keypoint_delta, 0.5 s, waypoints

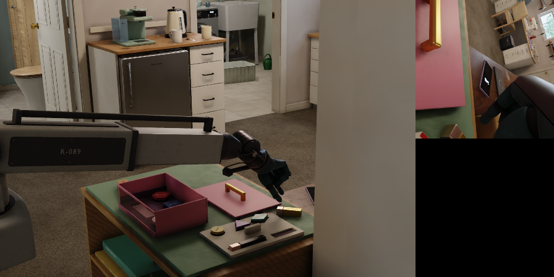R 190 679 1582, 45 89 -9, 27 -4 96, 14, tips 15 25 122, 15 71 123, 6 36 87, -8 32 78, -19 32 71. Base. Camera 1554, -1 30 95, 100 3 0

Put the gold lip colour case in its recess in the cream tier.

R511541496501499507498500493t500505500i500494499m501500500r499500500l501500500 B500500500
